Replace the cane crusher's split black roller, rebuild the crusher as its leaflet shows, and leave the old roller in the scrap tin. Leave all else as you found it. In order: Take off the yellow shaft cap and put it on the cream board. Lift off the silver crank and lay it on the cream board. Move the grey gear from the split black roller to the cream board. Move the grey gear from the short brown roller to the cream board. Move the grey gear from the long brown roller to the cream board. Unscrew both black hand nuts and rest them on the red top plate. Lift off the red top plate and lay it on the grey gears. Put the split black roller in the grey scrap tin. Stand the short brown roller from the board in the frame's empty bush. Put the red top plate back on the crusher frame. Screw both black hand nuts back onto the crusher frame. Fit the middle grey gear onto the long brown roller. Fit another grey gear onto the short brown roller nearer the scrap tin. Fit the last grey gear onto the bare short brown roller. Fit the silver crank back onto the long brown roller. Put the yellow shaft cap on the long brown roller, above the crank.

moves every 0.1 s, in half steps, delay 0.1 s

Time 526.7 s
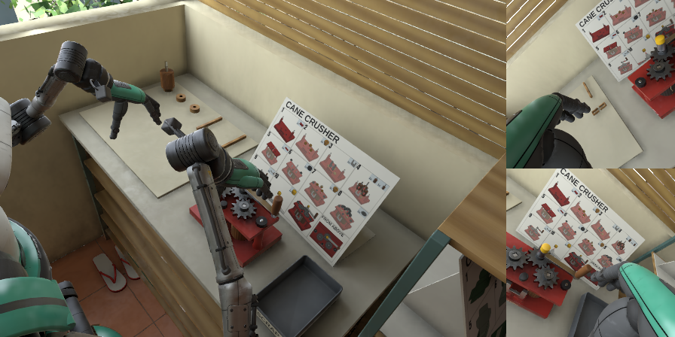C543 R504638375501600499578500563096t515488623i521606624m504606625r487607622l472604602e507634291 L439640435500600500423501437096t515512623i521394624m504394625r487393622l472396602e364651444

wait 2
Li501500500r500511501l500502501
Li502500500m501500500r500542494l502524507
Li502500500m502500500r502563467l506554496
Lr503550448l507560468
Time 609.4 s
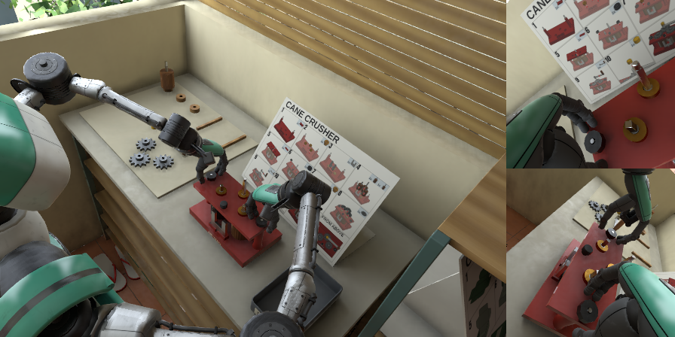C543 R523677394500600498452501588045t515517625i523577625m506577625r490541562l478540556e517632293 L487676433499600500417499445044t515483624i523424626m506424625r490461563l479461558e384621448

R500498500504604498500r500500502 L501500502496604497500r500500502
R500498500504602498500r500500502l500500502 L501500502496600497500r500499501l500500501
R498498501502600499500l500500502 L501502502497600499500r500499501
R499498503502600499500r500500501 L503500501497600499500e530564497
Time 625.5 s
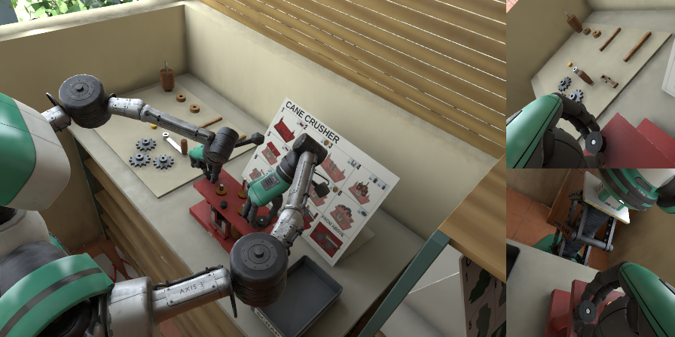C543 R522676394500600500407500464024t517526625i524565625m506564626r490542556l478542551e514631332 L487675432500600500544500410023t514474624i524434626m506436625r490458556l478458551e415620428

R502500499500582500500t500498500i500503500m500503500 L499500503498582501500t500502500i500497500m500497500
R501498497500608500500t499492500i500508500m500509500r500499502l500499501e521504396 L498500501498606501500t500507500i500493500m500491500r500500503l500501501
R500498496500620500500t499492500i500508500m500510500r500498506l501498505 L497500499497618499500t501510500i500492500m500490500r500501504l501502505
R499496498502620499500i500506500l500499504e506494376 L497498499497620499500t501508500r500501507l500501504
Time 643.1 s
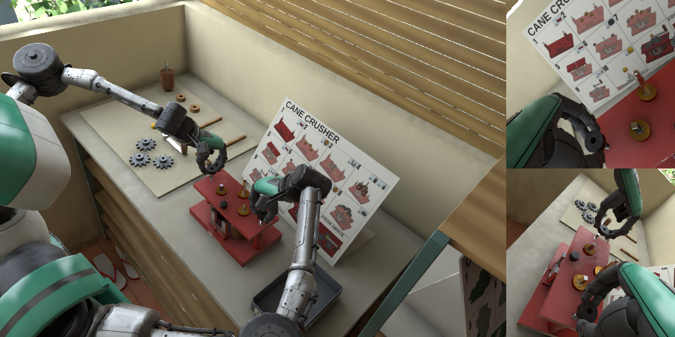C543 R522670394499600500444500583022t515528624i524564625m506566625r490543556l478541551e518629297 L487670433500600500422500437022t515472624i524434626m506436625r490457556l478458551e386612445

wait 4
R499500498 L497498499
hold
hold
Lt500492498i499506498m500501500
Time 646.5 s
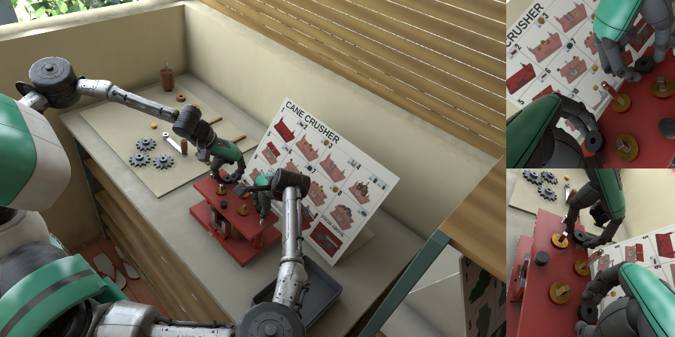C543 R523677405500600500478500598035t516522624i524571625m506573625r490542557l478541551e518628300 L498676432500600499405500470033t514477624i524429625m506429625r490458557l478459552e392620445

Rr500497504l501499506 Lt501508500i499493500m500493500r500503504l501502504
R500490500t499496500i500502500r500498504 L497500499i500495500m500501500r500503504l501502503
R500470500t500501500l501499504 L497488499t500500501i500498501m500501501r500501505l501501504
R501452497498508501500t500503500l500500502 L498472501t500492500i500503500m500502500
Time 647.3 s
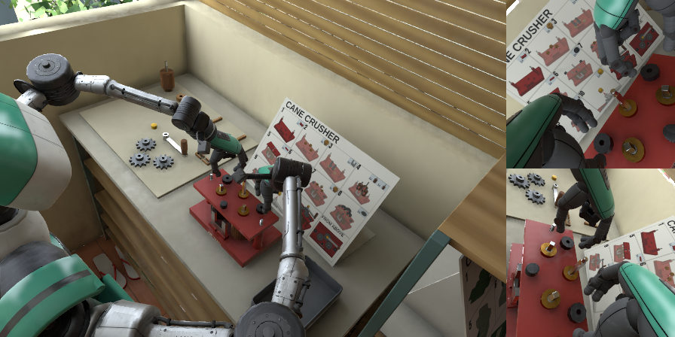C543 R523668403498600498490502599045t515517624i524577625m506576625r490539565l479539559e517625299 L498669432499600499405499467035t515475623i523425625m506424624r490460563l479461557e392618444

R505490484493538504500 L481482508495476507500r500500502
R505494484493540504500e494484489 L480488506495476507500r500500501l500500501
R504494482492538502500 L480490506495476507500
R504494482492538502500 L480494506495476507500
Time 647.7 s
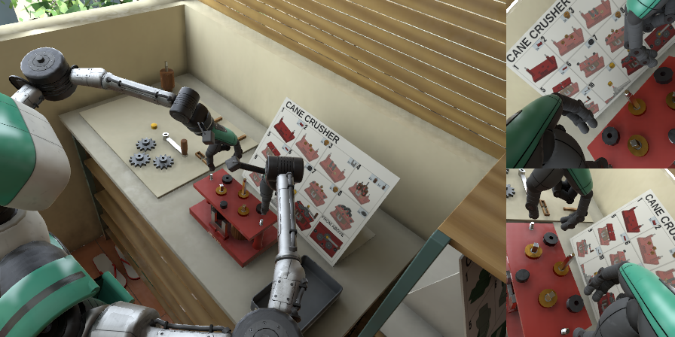C543 R524665400494600494517507598044t515517624i524577625m506576625r491540566l479539559e516623296 L494665433495600495412494453041t515481624i523425625m506425625r490460565l479461559e391614443

R504494482493538504500 L480494506495476507500
R504494482493538504500 L480494506497478506500
R504496482493538504500 L480496506497478506500
R504496482492540502500 L480496506495476507500
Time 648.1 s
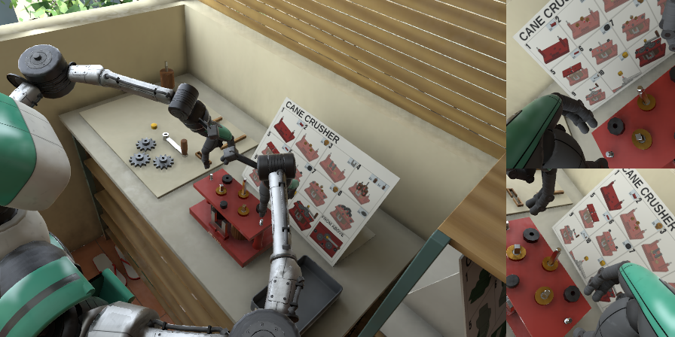C543 R524664396490599491542512590044t515517624i524577625m506576625r491540566l479539559e516621295 L490664434492599491421488440041t515481624i523425625m506425625r490460566l478461560e390612443

R504496482492540502500 L480496506495476507500
R504496482492538502500 L481494508495476507500e499486494
R504496482493538504500e496482505 L481494508495476507500
R502494483493538504500e496482505 L480494506495476507500
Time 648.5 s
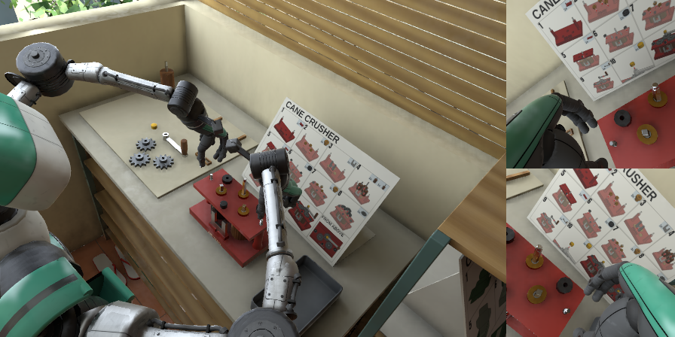C543 R525663392485598490565518574044t515517624i524577625m506576625r491540566l479539559e515619295 L486663435490598485433482428041t515481624i523425625m506425625r490460566l478461560e390610442

R502492483493538504500 L480494506497478506500
R501496481492536502500 L480496506497478506500
R504496482492536502500 L483496507496480505500
R503496485493532504500 L487496505496484505500
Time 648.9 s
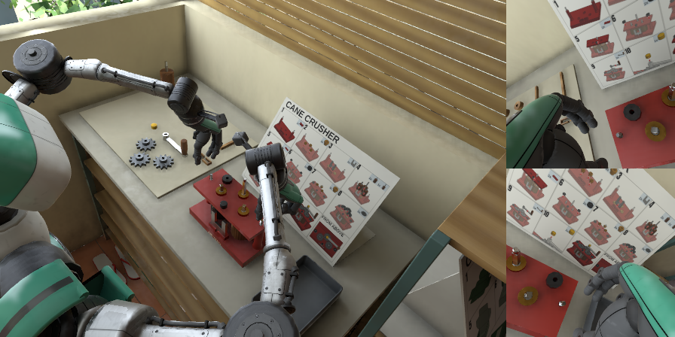C543 R526662388479597490583523551044t515517624i524577625m506576625r491540566l479539559e515616296 L482662436488597480448476418041t515481624i523425625m506425625r490460566l478461560e389608442

R502496487495526503500 L490498503497488504500
R502498492496518502500 L494498501499492503500
hold
R499500498
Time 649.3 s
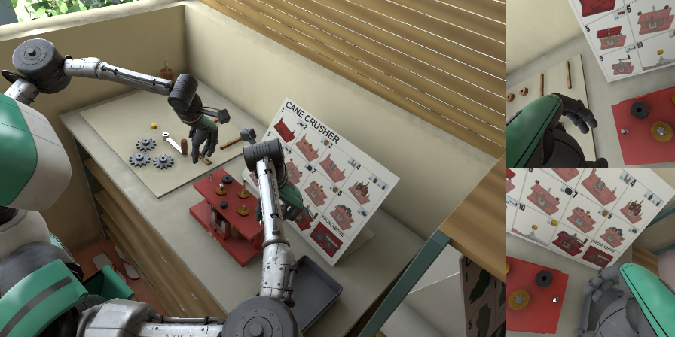C543 R526662386475597491590526536044t515517624i524577625m506576625r491540566l479539559e515616297 L480661437488597477455474415041t515481624i523425625m506425625r490460566l478461560e389608442

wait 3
Lt500503500i500496501m500499500r500500501
Lt500511502i500490502m500491502r500502510l500500502
Lt500519501i499478501m499481502r499493536l501500523
Lt500522499i498478499m498476500r497460553l498479545
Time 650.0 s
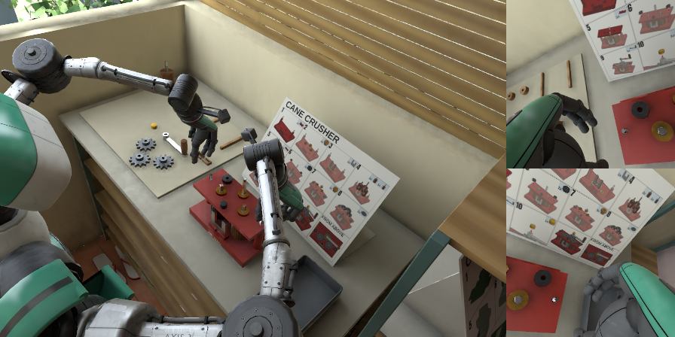C543 R526662386475596491590526536044t515517624i524577625m506576625r491540566l479539559e515615297 L480661437488597477455474415049t515486625i523420626m506422626r490461569l478461560e389608441

Lt500516498i498481497m498480499r498436541l492445541
Lt500513497m499487498r499444517l492441519
Lm500494499l496462499
Lt500504499r500489498l500484495
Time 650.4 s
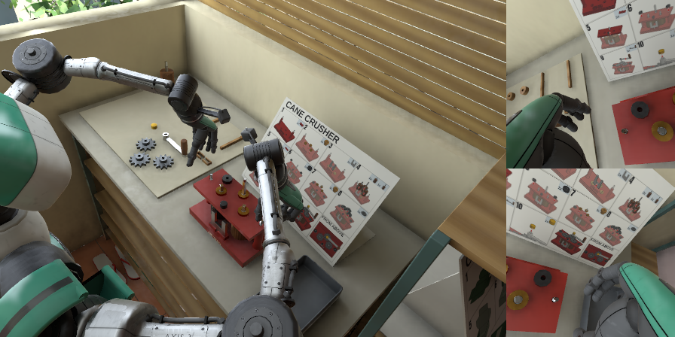C543 R526662386475596491590526536044t515517624i524577625m506576625r491540566l479539559e515615297 L480662437488597477455474415096t515508624i521395624m504396626r488404623l472414609e389608441

Lr500496499
Ll500495498
Ll500497498
Rt500498501i500503501m500502500r500500501
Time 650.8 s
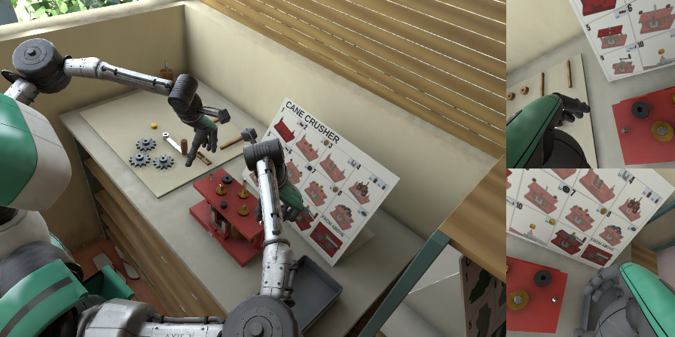C543 R526662386475596491590526536044t515517624i524577625m506576625r491540566l479539559e515615297 L480661437488597477455474415096t515512623i521394624m504394625r488393621l472397603e389608442

Rt500489502i499512502m500509501r500497510l500500502
Rt500479501i498520501m499519501r498509538l501499522
Rt500476498i497520499m498525500r496544554l498520545
Rt500482497i498516497m498521499r496561541l491554542
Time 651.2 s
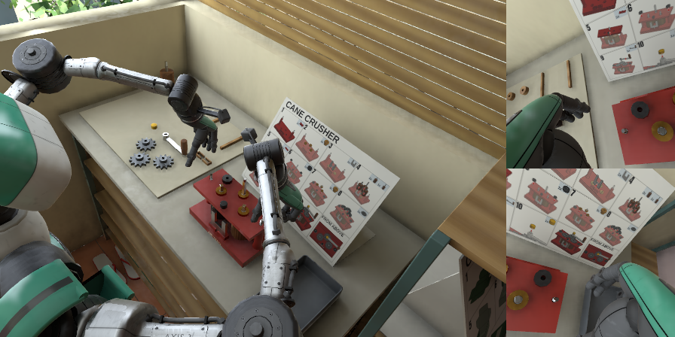C543 R526662386475596491590526536084t515497625i522597626m505595627r488550607l479539586e515616297 L480661437488597477455474415096t515512623i521394624m504394625r488393621l473399604e389608442

Ri499509498r499554516l492559520
Rm500504499r501528500l495543497
Rr501512498l500518493
Rt500502501i500495502m500498500r500501499l501494502 Lt500493502i500502501m500502500r500503500l500503502
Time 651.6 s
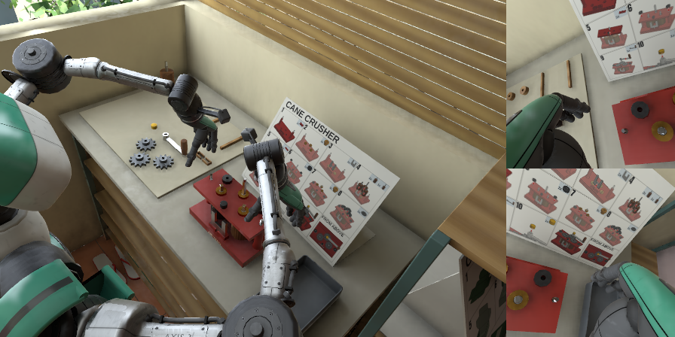C543 R526662386475596491590526536096t515488623i521606624m504606625r487604622l471600605e515616297 L480661437488597477455474415096t515512623i521394624m504394625r488393621l473399604e389608442

R502500499501506502500t500507501i500489501m500492500r500493500l501490505 L500500500497494499500t500488501i500507501m500508500r500508500l500508504
R503502501501512506500t500513501i500488501m500488500r500488500l500489504 L499502503493488499500t500485501i500511501m500512500r500512500l500511504
R504504503504520512500t500514501i500490500m500488500r500489500l500490501 L500504504487480498500t500489500i500510500m500512500r500512500l500510503
R505506502506528515500i500490500m500488500r500489500l500488500 L501506506485472497500t500489500i500507499m500512500r500512500l500510501
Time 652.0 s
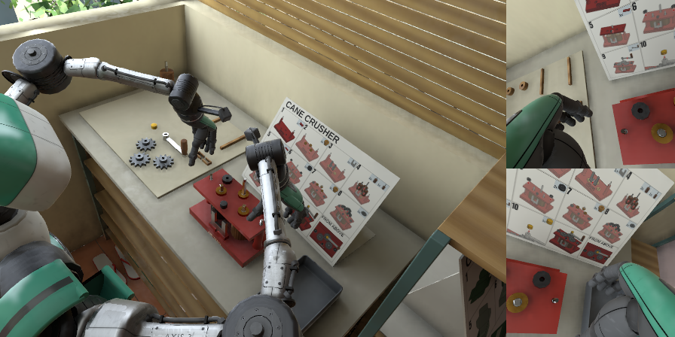C543 R526662386472596493591529531083t515496624i521593626m504596625r488596622l472588609e515616297 L480662437489596473460471413079t515498625i521405627m504404625r488404621l473409608e390608442

R507506501507532517500i500490500m500488500r500489500l500490499 L503506505482468496500t500488500i500508499m500512500r500512500l500512500
R506506499506534520500t500502498i500490500m500488500r500489500l500490500e500500500 L502506504482466496500t500488500i500511500m500512500r500512500l500513500
R504508500506532520500t500508500i500490500m500488500r500488500l500488500 L501506506481466494500t500489500i500511500m500512500r500512500l500513500
R505506502505532518500t500511500i500489500m500488500r500488500l500488500 L501508506481468494500t500491500i500512500m500512500r500512500l500513500
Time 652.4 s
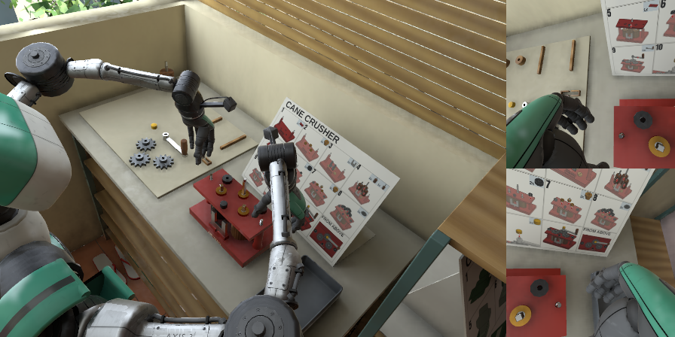C543 R527663387460591504591539512060t515505624i521581626m504581625r488582622l472573609e515617297 L481663437500592460479461410052t515485625i521416626m504419625r488419621l473425609e390611443

R505508502505534518500t500511500i500487500m500488500r500488500l500490500 L501508506482468496500t500491500i500512500m500512500r500512500l500512500e497506504
R505508502508534519500t500510500i500486500m500488500r500487500l500495500 L500508504480466497500t500491500i500512500m500512500r500512500l500505500
R504508500508534519500t500511500i500487500m500488500r500487500l500497500 L502508504480466497500t500490500i500513500m500512500r500512500l500504500
R504506500508532519500t500512500i500492500m500494500r500494500 L502506504481466494500t500490500i500512500m500505500r500505500
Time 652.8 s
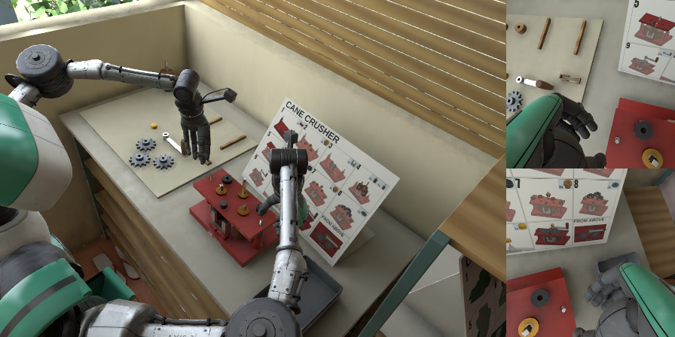C543 R528665388451585519586551493031t515519625i521565626m504566626r487566622l472562609e515618297 L482665438513585449498449414025t515474625i521432626m504435625r488435622l472437609e389613444

R503508501505532518500t500513499i500496499m500495499r500495499e500504491 L500506504482468496500t500496500i500506500m500505500r500504500
R503508501505532518500t500505498i500496498e500504491 L497508504482468496500m500501500r500502500
R503506501505534518500t502521492i499488495m500492497r500498500e500504491 L500508504482466496500t501492497i500505498m500504499
R504508498506534520500t500503500i500501500m500499500 L501510502482466496500t500498500i500502500m500501500
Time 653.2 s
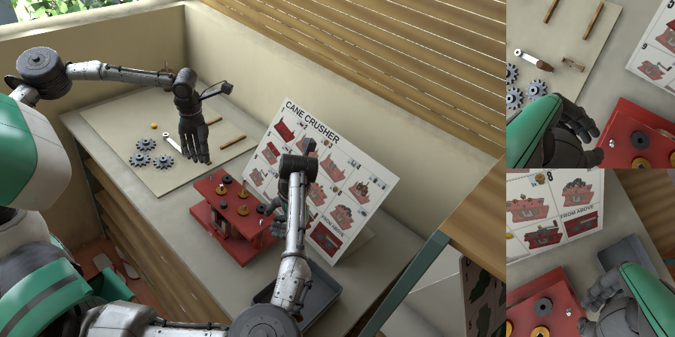C543 R528666389447577534575562477011t515532623i521557624m504559625r487559621l472561609e516619296 L482666439528578444515438423012t515467625i521440626m504440625r488440622l472439609e387615445

R504508498508534519500t500498502 L501508502482466496500t500494498i500504499m500502499
R504510500508532519500t499495503 L501508502481468494500t501487496i499507498m500503499
R501508502508532519500t501509497i500495498m500497499 L499508503479468495500t500501500i500499500m499500500
R501506502505532518500t503527488i499485494m500492497 L499508503479468495500t499506502m500499501
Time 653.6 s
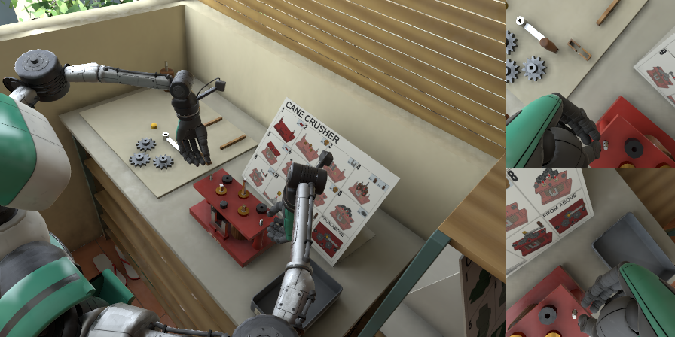C543 R529668389447568550559572464008t515535624i521558625m504558625r487559622l472561609e516622293 L483667439544569442529428437000t516457622i521446624m504443624r488441622l472439609e384618447

R500508500505532518500t500501500i500501500m500501500 L501506502482468496500m500498501
R502508499505530518500t501507498i500498499m500499500 L500508500482468496500
R502506499505526513500t500492503i501504501m500504501 L500506500486474496500
R502504499503520510500t500492503i500503501m500503501 L498504501490482498500
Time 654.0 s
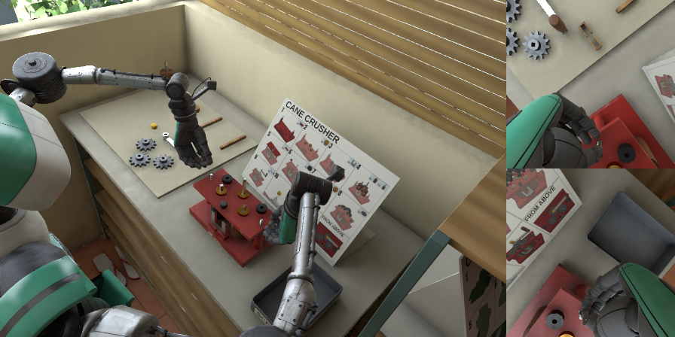C543 R530669390452559565539580456000t515544621i521556624m504555624r487559622l472561609e516625290 L484669440560559446540419456008t515465624i521442625m504442625r488441622l472439609e380621449

R500502500503510505500 L500500500495490498500
Ri500501501
L500500500
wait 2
Lt499514500m501516489l505516493
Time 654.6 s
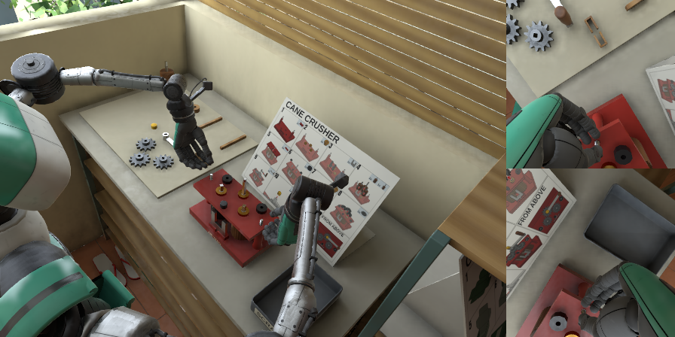C543 R530669390454557568535582455007t515536624i521558625m504558625r487559622l472561609e516625289 L484669440563557447541418460008t515465624i521442625m504442625r488441622l472439609e380621450

Lt496529500m501523485l507519492
Lt494539499m500521484l507518490
Lt494533498m500516483l507516487
Lt496524496m500510486l504512488
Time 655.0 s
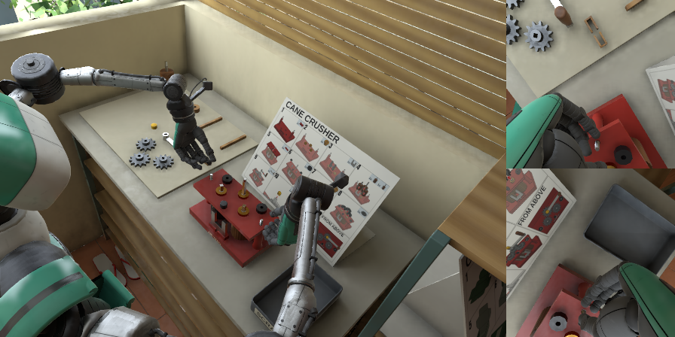C543 R530669390454557568535582455007t515536624i521558625m504558625r487559622l472561609e516625289 L484669440563557447541418460029t510498625i521442625m505465609r488441622l480460599e380621450

Lm501505488l503507490
Lm501501490l502503492
Lm500500491l501502493
Lm500499492l500501493
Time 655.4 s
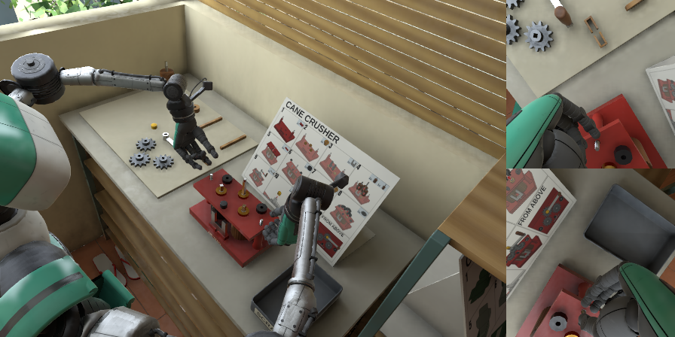C543 R530669390454557568536582455007t515536624i521558625m504558625r487559622l472561609e516625289 L484669440563557447541418460043t507515621i521442625m506472592r488441622l484470585e380621450

Lm500498492l500500493
Lm500498492l500500494
Lm500497492l500499493
Lm500497493l499499494
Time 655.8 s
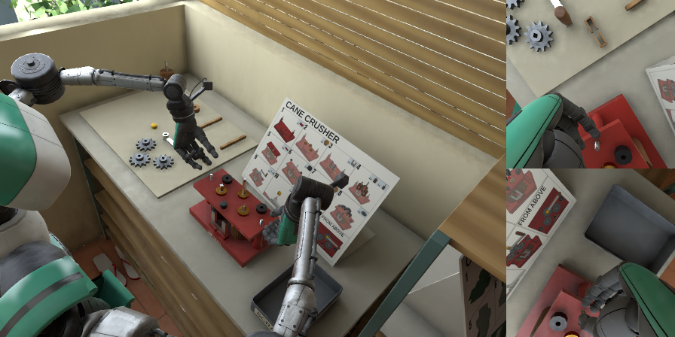C543 R530669390454557568536582455007t515536624i521558625m504558625r487559622l472561609e516625289 L484669440563557447541418460044t507515621i521442625m506470582r488441622l484471577e380621450

Rt498483500m501482488l506484493 Lm500496493l499499494
Rt496468500m501478485l508481492 Lm500496493l499498494
Rt493459499m501479484l507482490 Lm500496494l499498494
Rt495468498m500485483l506484487 Ll499498494
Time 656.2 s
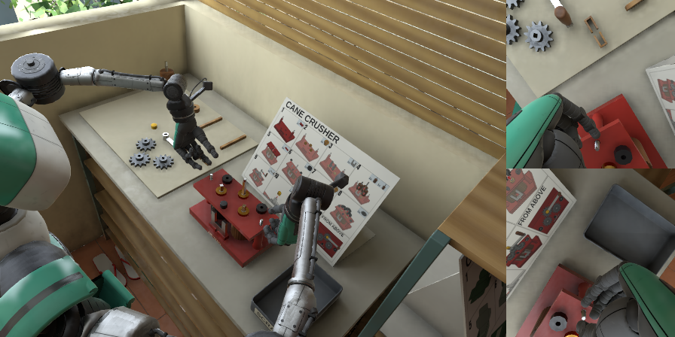C543 R530669390454557568536582455020t512513625i521558625m505540612r487559622l479545602e516625289 L484669440563557447541418460046t507515621i521442625m506465571r488441622l483469567e380621450

Rt496479496m500490486l504489489 Ll499498496
Rm500495488l503493490
Rt499495498m500499490l502497492
Rm500500491l501498493
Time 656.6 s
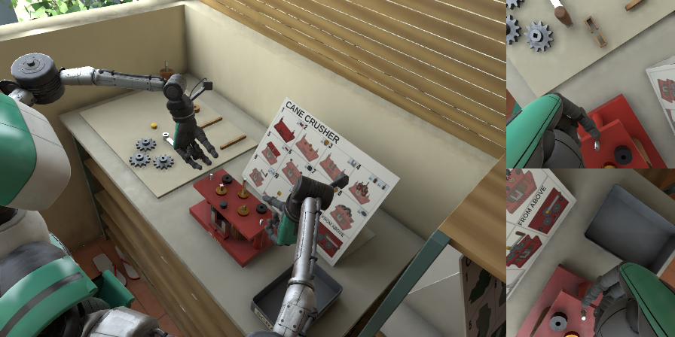C543 R530669390454557568536582455041t507487622i521558625m505528596r487559622l483531590e516625289 L484669440563557447541418460047t507515621i521442625m506463569r488441622l482466562e380621450

Rm500501492l500499493
Rm500502492l500500493
Rm500502492l500500493
Rm500503493l499500493
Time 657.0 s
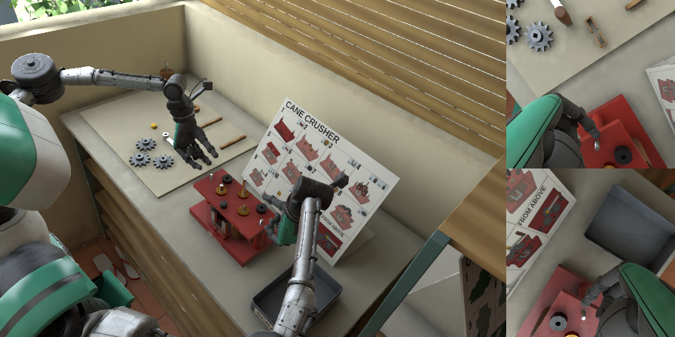C543 R530669390454557568536582455043t507485621i521558625m505529584r487559622l484529580e516625289 L484669440563557447541418460047t507515621i521442625m506463569r488441622l481466562e380621450

Rm500503493l499501493
R498502501m500504493l499501494 L500502500
R498518501m500504494l499502494 L499518498e500500500
R496536502m500504494l499502494 L501536497e503506501
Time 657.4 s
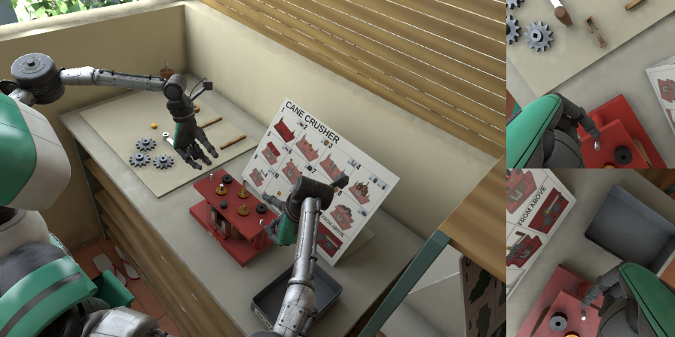C543 R530670390454557568536582455046t507485621i521558625m505533574r487559622l483530570e516625289 L484669440563557447541418460047t507515621i521442625m506463569r488441622l481466562e380622450

R496548502l499503494 L503546496
R495550503 L503548496
R489544508e505502509 L507542492
R483534516 L512532484
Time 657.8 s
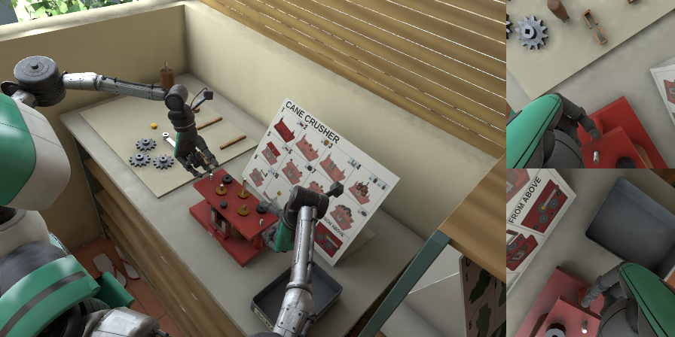C543 R529679391454557568535582455048t507485621i521558625m505537568r487559622l482534563e516627290 L485679439563557447541418460047t507515621i521442625m506463569r488441622l481466562e381625450

R480516522 L518516479
R481506519 L518504479
R486500512 L513498486
R494498506
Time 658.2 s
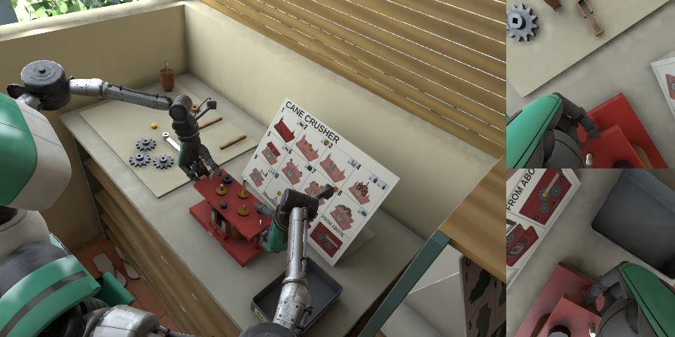C543 R525683395454557568535582455048t507485621i521558625m505537568r487559622l482534563e517627293 L488682436563557447541418460047t507515621i521442625m506463569r488441622l481466562e384626449

hold
hold
hold
R500492500 L500492500
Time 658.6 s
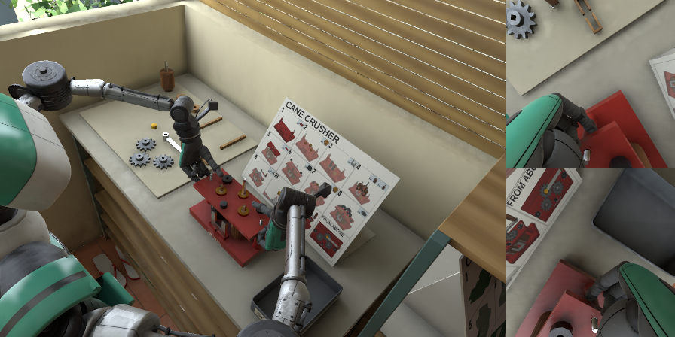C543 R525683395454557568536582455048t507485621i521558625m505537568r487559622l482534563e517627293 L489682435563557447541418460047t507515621i521442625m506463569r488441622l481466562e384626449

R500484500 L500484500
R500478500 L500478500
R499472498 L500472500
R499464498 L499464498
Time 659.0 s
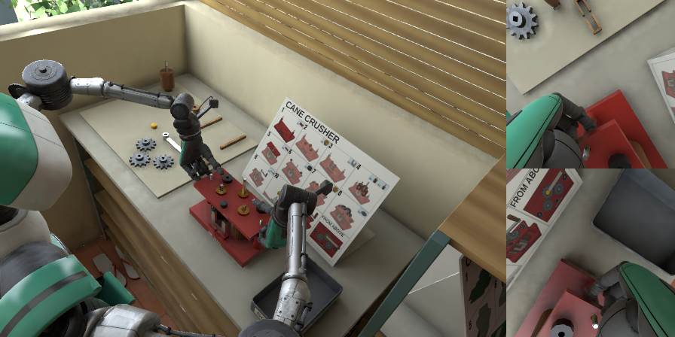C543 R525680395454557568535582455049t507485621i521561626m505537568r487561623l482534563e517626293 L489679435563557447541418460049t507515621i521439626m506463569r488438623l481466562e384625449

R499458498 L497458499e500478496
R499456498 L497456499
R499456498 L498456501
R499452498 L500454500
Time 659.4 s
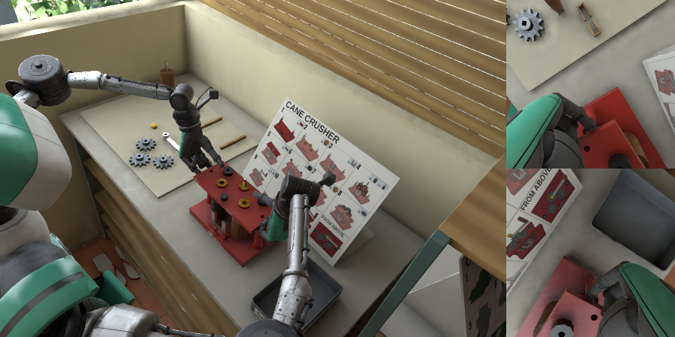C543 R525673395454557568535582455049t507485621i521561626m505537568r487562623l482534563e516625292 L489672435563557447541418460049t507515621i521439626m506463569r487438623l481466562e384622448

R500448500 L500448500
R499442498 L497442499
R499442498e496478505 L497442499
R499446498 L499446498
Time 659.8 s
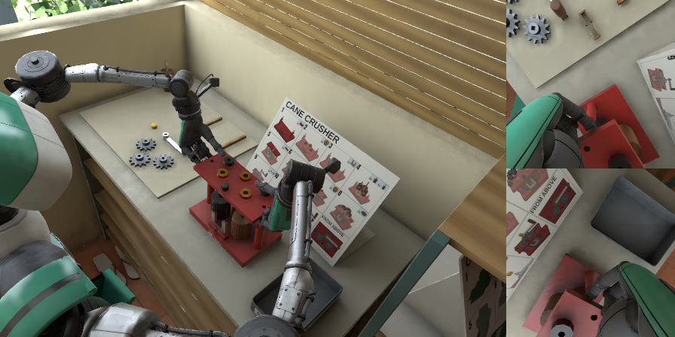C543 R525663395454557568535582455049t507485621i521561626m505537568r487562623l482534563e516622293 L489662435563557447541418460049t507515621i521439626m506463569r487438623l481466562e384618448

R499458498 L498456501
R497476499 L498474501
hold
R499496498
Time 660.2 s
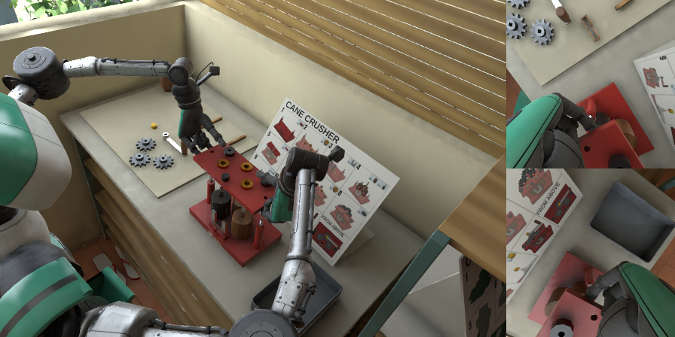C543 R525656395454557568535582455049t507485621i521561626m505537568r487562623l482534563e515619294 L489655436563557447541418460049t507515621i521439626m506463569r487438623l481466562e385616447

hold
hold
R486496512 L485496510
R471496527 L469496528e473496505
R450496547 L450498547
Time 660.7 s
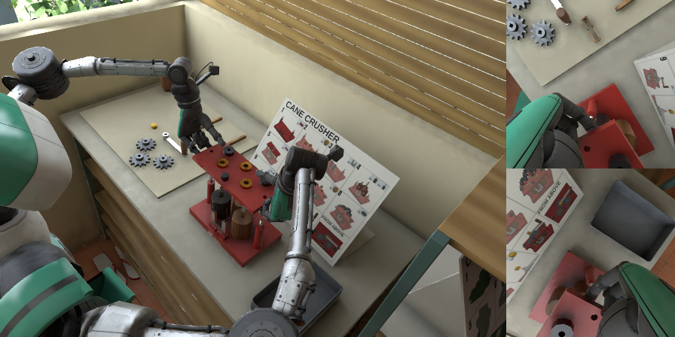C543 R524656397454557568535582455049t507485621i521561626m505537568r487562623l482534563e515619294 L488655437563557447541418460049t507515621i521439626m506463569r488438623l481466562e384616447

R436496559 L439496560
R428498568e498478560 L429498570
R425498572e495476566 L426496574
R426498574e490474571 L426498574
